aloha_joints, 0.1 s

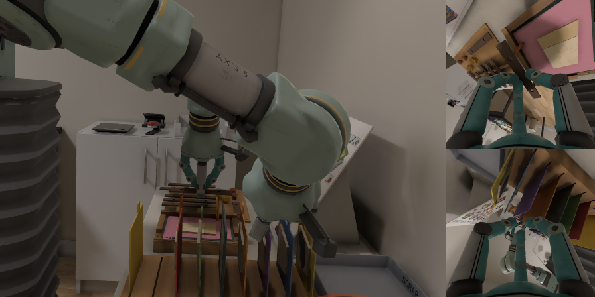R joints 94 50 -123 69 -33 69 -34, 566 -263 959, 8 80 -60, -100 8 -2, 17, tips 0 -17 147, 14 9 147, -14 8 146. L joints 84 11 -101 90 -144 122 -57, 494 82 902, 4 37 -93, -8 -93 -37, 11, tips 0 18 146, 6 -10 144, -6 -10 144. Torso joints 402. Base. Camera 414 -905 1168, 12 98 -18, 99 -11 6
[1.475, 0.193, -1.765, 1.565, -2.510, 2.134, -1.001, 0.08, 0.000, 0.018, 0.146, 0.006, -0.010, 0.144, -0.006, -0.010, 0.144, 1.633, 0.880, -2.154, 1.201, -0.572, 1.203, -0.585, 0.12, 0.000, -0.017, 0.147, 0.014, 0.009, 0.147, -0.014, 0.008, 0.146, 0.402, 0.000, 0.000, 0.000]

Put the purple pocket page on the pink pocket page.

[1.468, 0.203, -1.754, 1.568, -2.507, 2.123, -1.001, 0.00, 0.000, 0.008, 0.142, 0.004, -0.002, 0.141, -0.004, -0.002, 0.141, 1.618, 0.879, -2.150, 1.192, -0.569, 1.202, -0.596, 0.12, 0.000, -0.017, 0.147, 0.013, 0.008, 0.146, -0.014, 0.008, 0.146, 0.402, 0.000, 0.000, 0.000]
